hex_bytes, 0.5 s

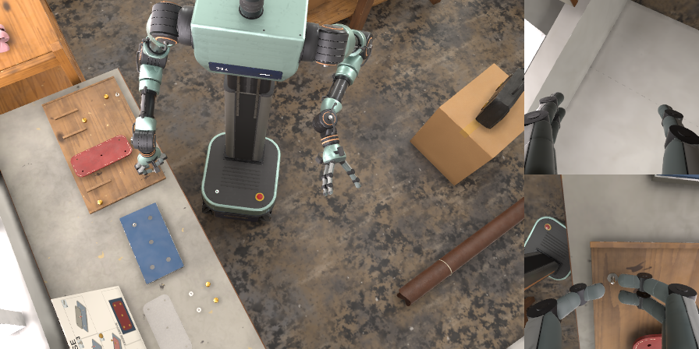R -327 1649 666, -3 100 -5, -84 -5 -55, 16, tips 0 -17 129, 12 16 130, -12 16 130. L 367 1368 498, 26 23 -94, 83 45 34, 126, tips 0 75 145, 12 -74 147, -12 -74 147. Base. Camera 2539, 6 93 36, 100 -7 0

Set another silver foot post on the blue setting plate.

81B8008F18767C586FDF78007E182380081C81380081C8137FE8047FD800800800000800800800800800800800800800800800800
